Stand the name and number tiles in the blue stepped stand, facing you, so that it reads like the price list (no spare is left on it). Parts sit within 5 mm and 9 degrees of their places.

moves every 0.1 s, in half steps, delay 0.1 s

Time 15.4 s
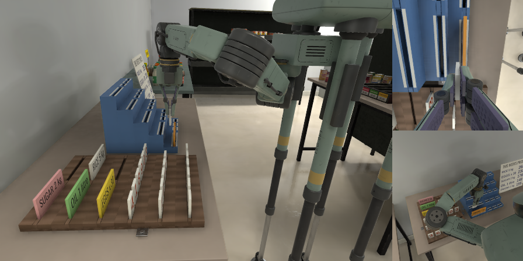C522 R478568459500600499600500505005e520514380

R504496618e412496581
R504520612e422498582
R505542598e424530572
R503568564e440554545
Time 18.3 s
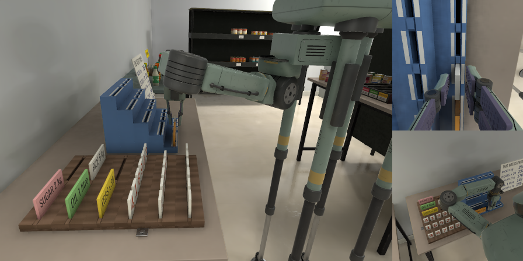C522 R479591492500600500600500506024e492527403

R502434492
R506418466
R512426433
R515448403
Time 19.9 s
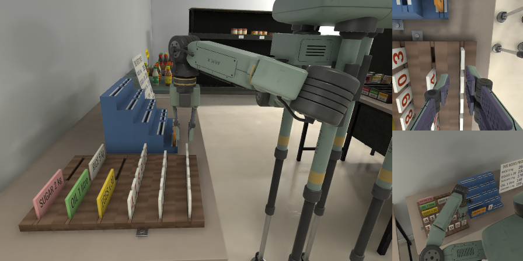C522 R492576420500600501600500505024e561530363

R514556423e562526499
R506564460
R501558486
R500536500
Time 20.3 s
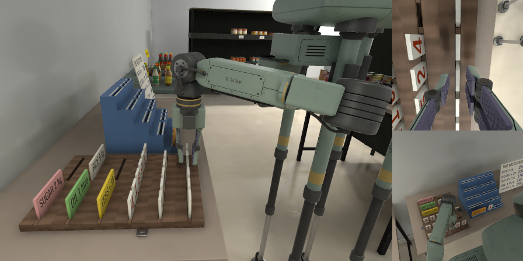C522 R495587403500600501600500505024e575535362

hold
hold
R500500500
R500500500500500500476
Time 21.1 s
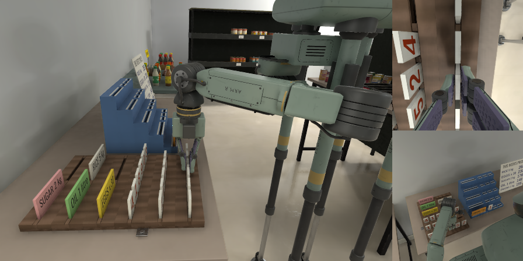C522 R495591403500600500600500505006e575537362

hold
hold
hold
hold
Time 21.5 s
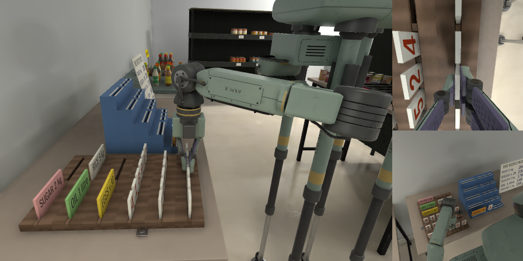C522 R495591403500600500600500505006e575537362

hold
R500476500
R500448500
R500416500
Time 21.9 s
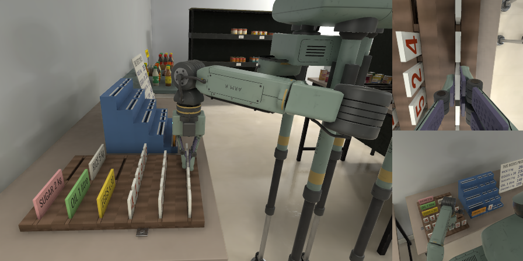C522 R495588403500600500600500505005e575536362

R498400508
R494396532
R489410561
R485436589
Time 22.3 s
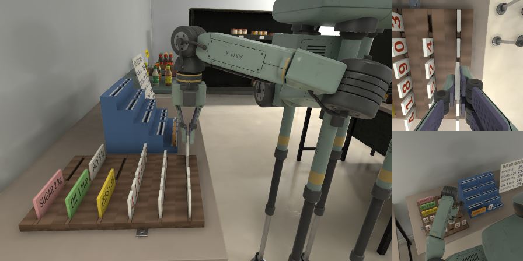C522 R494568408499600500600501506005e573526364

R484460603
R482476615
R482488617
R482498617e395478528
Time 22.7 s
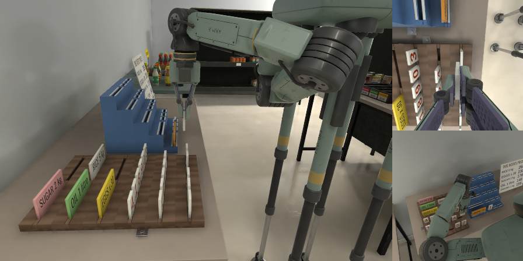C522 R491560429500600499600500506005e558514368

R482502617e386490532
R480504617e376504539
R480504619e377500553
R480504619e375510563
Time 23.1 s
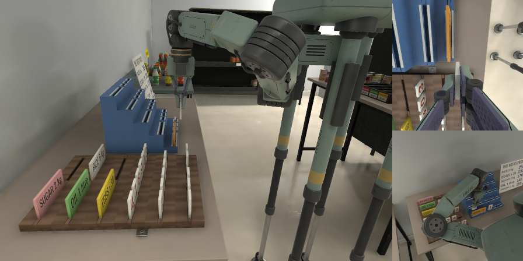C522 R487560454500600500600500506005e535510375

R482504617e386504572
R482506617e388514580
R482508617e401506589
R480516615e413504595
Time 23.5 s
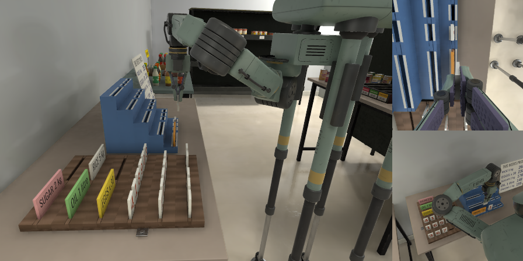C522 R483561478500600500600500505005e510511390

R482526609e419522591
R483548599e427536586
R487570585
R491582553
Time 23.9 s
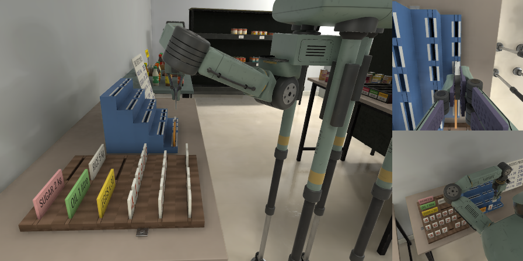C522 R480568500501600499600499506005e492515409

R495582520
R496566500
R498548498
R500524500
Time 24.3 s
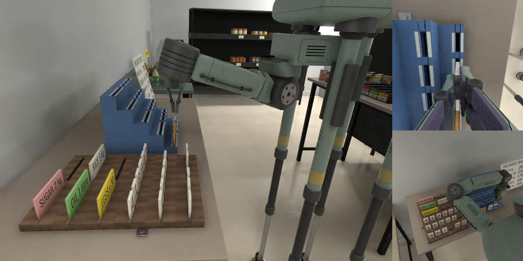C522 R479583505500600500600500505005e487521415

hold
hold
hold
R498506498
R498516498
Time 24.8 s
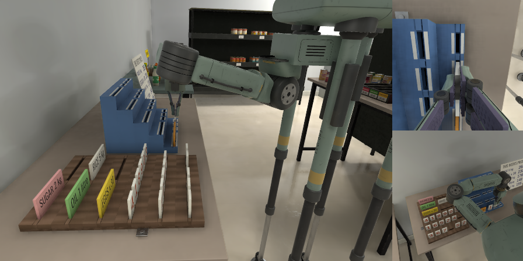C522 R479585505500600500600500506005e487523415

R500526500
R500530502
R500520500
hold
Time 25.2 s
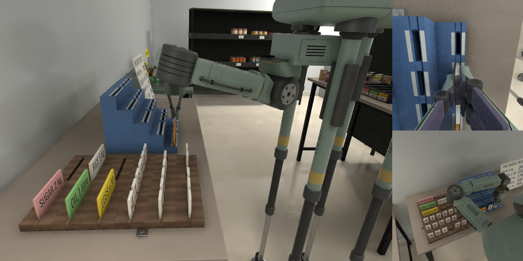C522 R479590505500600500600500506005e486525415

hold
hold
R500500500
R500500500500500500518
hold
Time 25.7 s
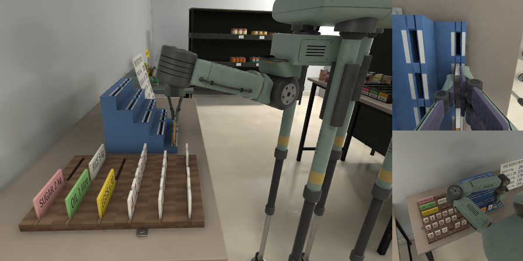C522 R479591505500600500600500506005e486525415

hold
hold
hold
hold
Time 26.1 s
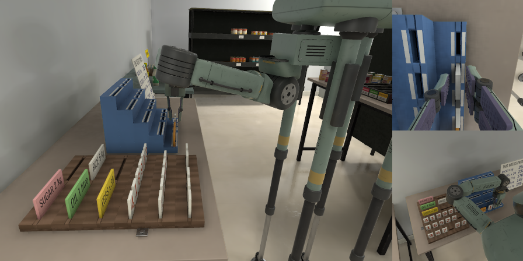C522 R479591505500600500600500506024e486525415

hold
hold
hold
R500468498
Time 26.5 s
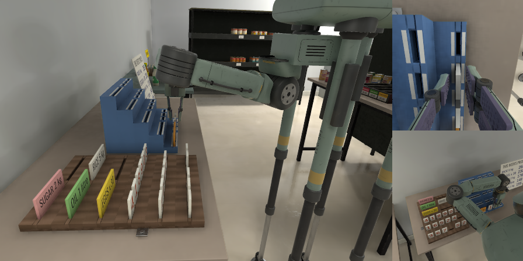C522 R479591505500600500600500506024e486525415

R502434492
R506418466
R512426433
R515450405
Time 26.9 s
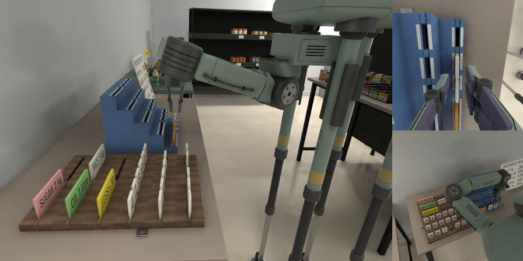C522 R480578500500600500600500505024e489520412

R518474391
R520494385
R522502381e581532402
R520508383
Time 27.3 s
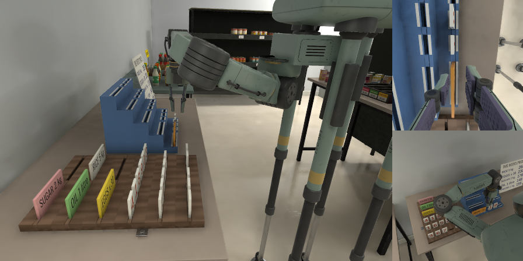C522 R483573478499600501600501505024e503520392

R520510383
R520510383
R520510383e621510433
R520510383e627502445
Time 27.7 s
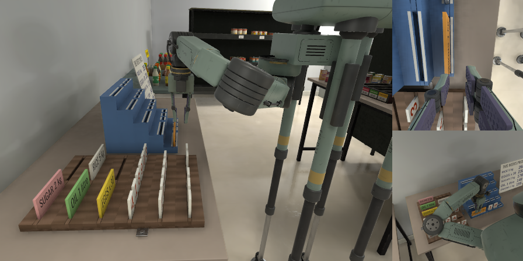C522 R487575453499600501600500505024e523528374

R522510381e626512455
R522514383e628506467
R520520387e619506480
R517538403
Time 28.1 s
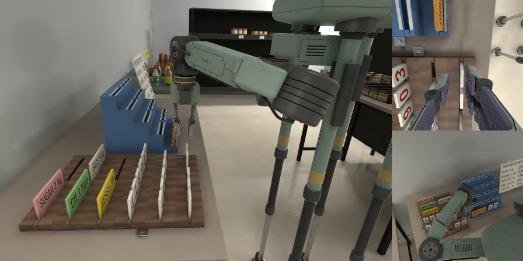C522 R492577429500600501600500505024e550530364

R512558425
R508566456
R503556486
R500534500
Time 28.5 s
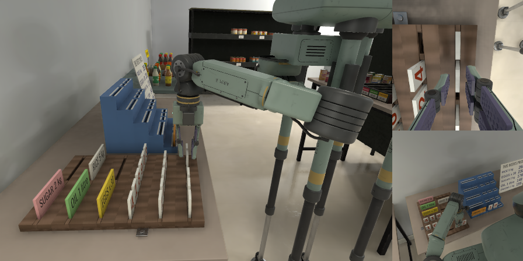C522 R494588416500600501600500506024e566538361

hold
hold
R500500502
R500502502500500500476
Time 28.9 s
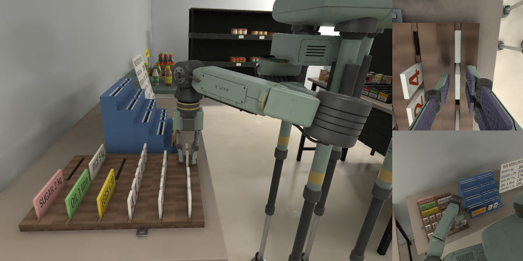C522 R494591416500600500600500506024e566540361

R500500500
hold
hold
hold
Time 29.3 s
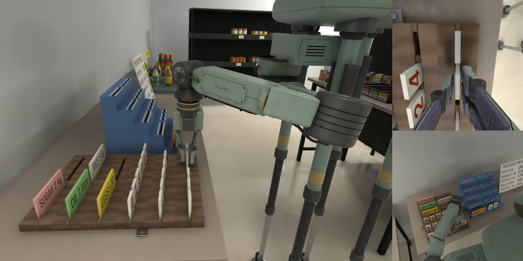C522 R494591416500600500600500505008e566540361

hold
hold
hold
hold
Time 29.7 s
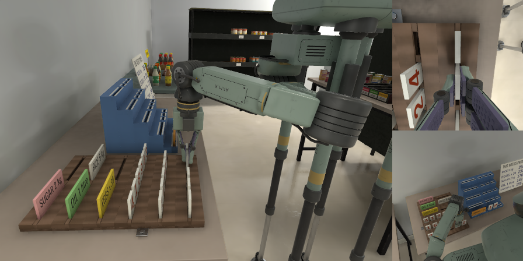C522 R494591416500600500600500506006e566540361

hold
R500476500
R498448500
R498416502
